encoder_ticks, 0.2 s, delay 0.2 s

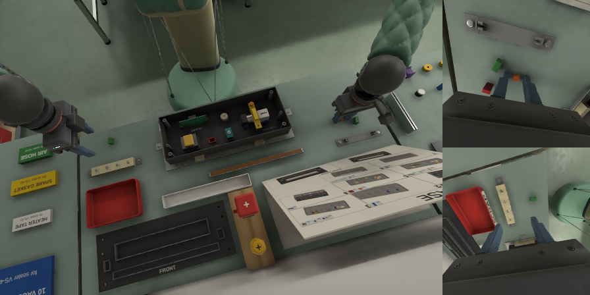R joints 94 44 -90 107 -87 91 -40, 753 -162 149, 0 0 -100, -97 -23 0, 60. L joints 110 80 -122 108 89 -77 41, 653 578 14, 0 0 -100, 23 -97 0, 30. Torso joints 569. Camera 975 241 665, -34 -7 -94, 1 100 -8
3114,2549,1026,3264,1061,3089,1590,60,3296,2954,660,3280,3058,1175,2517,30,569

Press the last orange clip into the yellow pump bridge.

3114,2549,1025,3264,1061,3089,1590,60,3297,2955,661,3282,3059,1173,2519,0,569
